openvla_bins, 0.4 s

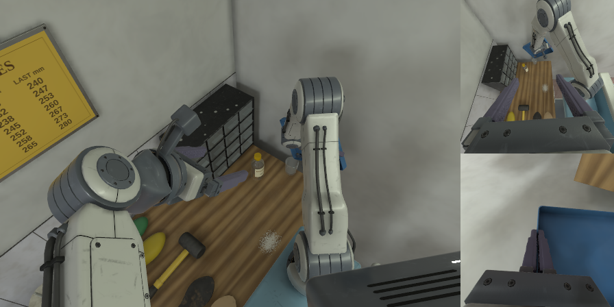R 388 0 1000, 81 23 54, -52 -16 84, 2. L -18 18 488, 46 -7 89, 81 45 -38, 80. Camera 1087, -6 -62 -78

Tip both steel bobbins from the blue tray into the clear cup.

106 145 124 153 148 111 0 128 128 128 128 128 128 255
